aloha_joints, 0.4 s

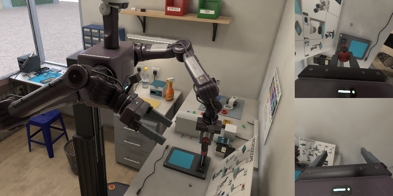R joints 102 128 -62 140 -57 3 -79, 399 -441 527, 90 -6 -42, 2 -98 19, 110. L joints 104 -6 -122 65 -68 26 -107, 537 -30 215, -1 5 -100, -100 -1 0, 31. Torso joints 829. Base. Camera 485 -969 904, -22 86 -46, 96 27 3
[1.817, -0.113, -2.126, 1.131, -1.186, 0.450, -1.874, 0.28, 1.780, 2.242, -1.083, 2.452, -1.002, 0.048, -1.377, 1.00, 0.829, 0.000, 0.000, 0.000]

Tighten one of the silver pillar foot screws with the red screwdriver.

[1.760, -0.077, -2.024, 1.114, -1.264, 0.351, -1.078, 0.20, 1.781, 2.244, -1.085, 2.453, -1.000, 0.048, -1.379, 1.00, 0.829, 0.000, 0.000, 0.000]
